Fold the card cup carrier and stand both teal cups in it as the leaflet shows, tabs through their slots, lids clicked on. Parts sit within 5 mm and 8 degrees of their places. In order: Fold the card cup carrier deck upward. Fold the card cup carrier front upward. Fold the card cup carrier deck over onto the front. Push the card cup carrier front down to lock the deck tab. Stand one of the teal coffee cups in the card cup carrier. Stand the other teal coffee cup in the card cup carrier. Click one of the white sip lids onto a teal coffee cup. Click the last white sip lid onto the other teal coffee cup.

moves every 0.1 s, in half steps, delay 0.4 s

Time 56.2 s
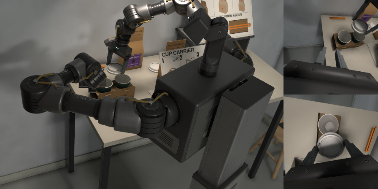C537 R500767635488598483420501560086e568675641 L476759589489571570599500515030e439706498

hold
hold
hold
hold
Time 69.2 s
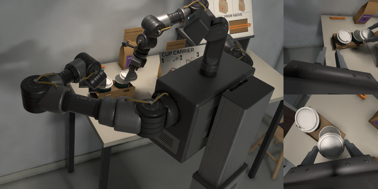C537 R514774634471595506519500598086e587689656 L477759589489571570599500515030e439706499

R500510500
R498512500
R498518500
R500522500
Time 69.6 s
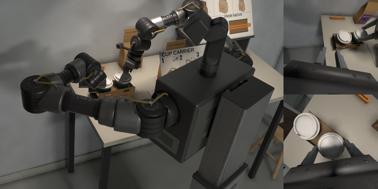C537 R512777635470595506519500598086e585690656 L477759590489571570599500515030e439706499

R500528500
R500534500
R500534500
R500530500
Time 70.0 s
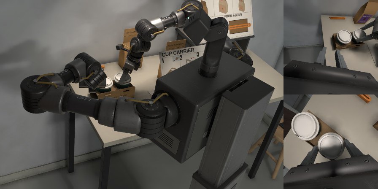C537 R512778635469595506519500598086e585692656 L477759589489571570599500515030e439706499

R500512500
R502494502
R502482500
R502476500
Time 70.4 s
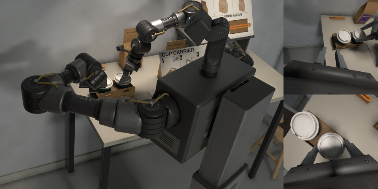C537 R512779635469595507519499598086e585693656 L477759589489571570599500515030e439706499

R502482498
hold
hold
hold
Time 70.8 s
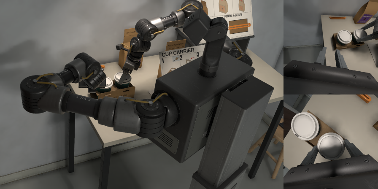C537 R512777635470595506519500598086e585691656 L476759590489571570599500515030e439706499

hold
hold
R498508498
R494518499
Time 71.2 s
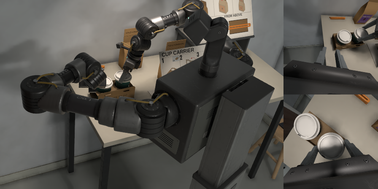C537 R512776635470595506519500598086e585690656 L477759590489571570599500515030e439706499

R494518501
R498512500500500500516
hold
hold
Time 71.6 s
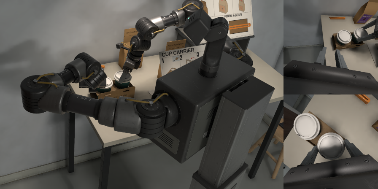C537 R512777635470595506519500598086e584691655 L477759589489571570599500515030e439706499

hold
hold
hold
R502490500
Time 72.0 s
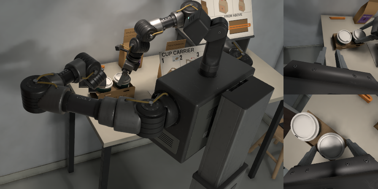C537 R511779635470595506519500598102e584692655 L477759589489571570599500515030e439706499

R502476500
R504454499
R507436496
R513426491
R519426482e515446495
R527424470e519438492
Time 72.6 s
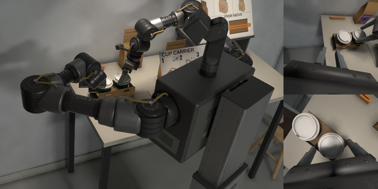C537 R512774635470595506519500598102e585689655 L477759590489571570599500515030e439706499

R531424463500500500500
R531434463
R525450471
R515470483
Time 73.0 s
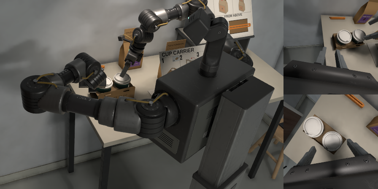C537 R514761632470595506519500598102e588678654 L477759590489571570599500515030e439706499

R507484493
R502494498
hold
hold
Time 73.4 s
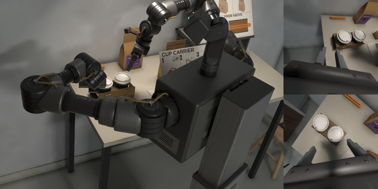C537 R520749625469595506519500598102e591670653 L477759589489571570599500515030e439706499

hold
hold
hold
hold
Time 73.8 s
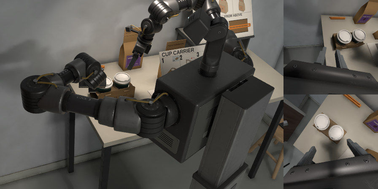C537 R521747625470595506519500598102e592670653 L477759589489571570599500515030e439706499

hold
hold
hold
hold
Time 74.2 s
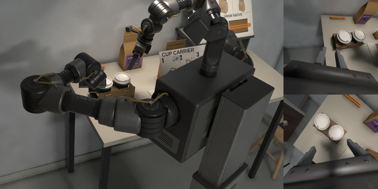C537 R521747625470595506519500598102e592670653 L477759590489571570599500515030e439706499

hold
hold
hold
hold
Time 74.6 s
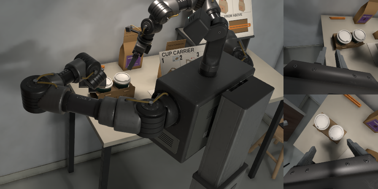C537 R521747625470595506519500598102e592670653 L477759589489571570599500515030e439706499

done
